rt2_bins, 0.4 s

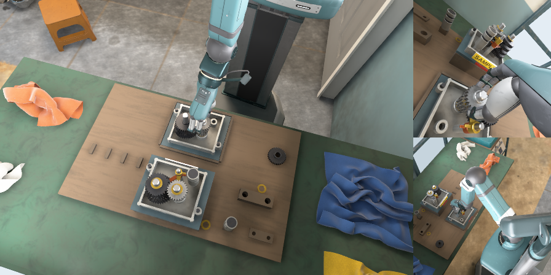R 518 -51 132, 0 0 -100, 99 -15 0, 41, tips 14 17 124, 23 73 125, 7 73 125. Base. Camera 864 81 858, -38 -13 -92, -38 93 3

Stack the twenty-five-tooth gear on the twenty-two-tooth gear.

0 128 128 123 128 128 128 184 128 128 128 128 128 128 128 128 128 128 128 128
